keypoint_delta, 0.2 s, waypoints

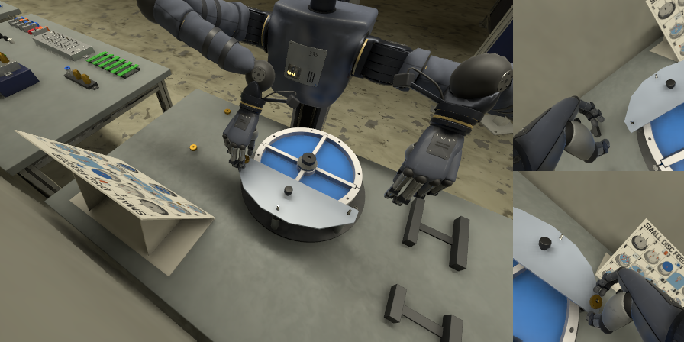R -25 510 432, 0 100 0, -49 0 -87, 36, tips 15 21 125, 23 73 126, 6 73 125, -10 40 66, -21 39 59. L 295 399 262, 0 100 1, 51 0 86, 31, tips 15 -24 124, 24 -70 126, 6 -70 125, -10 -40 66, -22 -39 59. Base. Camera 641, 1 80 60, 100 -1 0

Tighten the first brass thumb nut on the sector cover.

R498500499478500513524501490t500500500i500501500m500500500r500499500l500500500 L500500500502500504497500496t499500500i500499500m500500500r500500500l500500500 B500500500
